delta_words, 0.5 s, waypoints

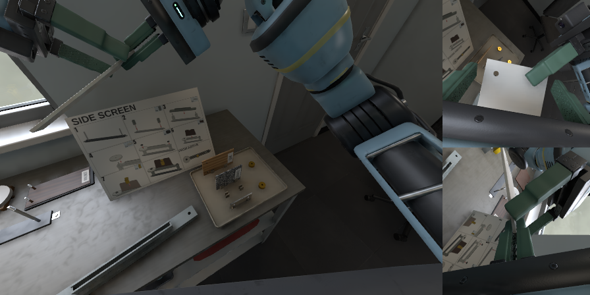R -148 91 277, -84 51 -19, -52 -85 6, 4. L -178 97 283, 71 63 31, 66 -45 -60, 108. Base. Head -4 47. Camera 559, 0 73 69, 100 0 0

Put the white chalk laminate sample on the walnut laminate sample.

R right 0 tipaway 0 close 4 L right 1 down 1 tipaway 0 close 29 B500500500
